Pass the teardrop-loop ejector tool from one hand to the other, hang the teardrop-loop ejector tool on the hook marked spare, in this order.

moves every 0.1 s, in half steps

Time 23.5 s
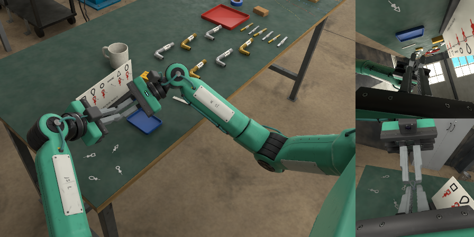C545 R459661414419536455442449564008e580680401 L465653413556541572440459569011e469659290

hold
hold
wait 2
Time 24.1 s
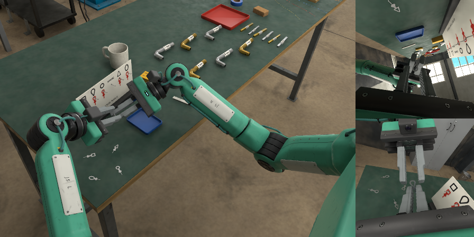C545 R459661414419536455442449564008e580680401 L465653413556541572440459569023e469658290

hold
L501496496
R504498499 L499496494
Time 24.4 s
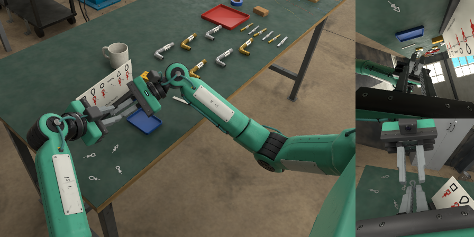C545 R459661414419536455442449564008e580680401 L465653413556541572440459569023e469658290

R508496501 L497494491
R511494506498504498500 L494492487
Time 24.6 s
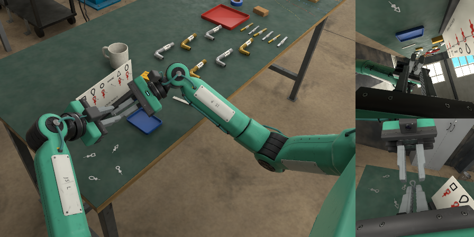C545 R460661415419536455442449564008e581680401 L465653413556541572440459569023e469658290

R514492512495512495500 L488488482
R515494520491524493500 L487486478
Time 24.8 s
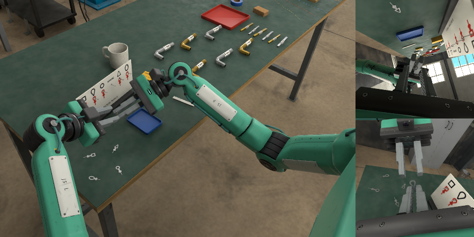C545 R461660417417537457444452567008e582680402 L463652411555541572440459569023e468658289

R512496526485538490500e518514490 L485486476
R507498531484546485500e512514486 L486486474
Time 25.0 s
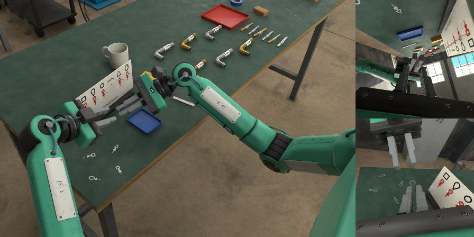C545 R463660420414538467452458577008e585682401 L462650409555541572440459569023e467659287

R507500533482550485500e506512487 L486486474e495502491
R507498533480550485500e500510486 L488486474
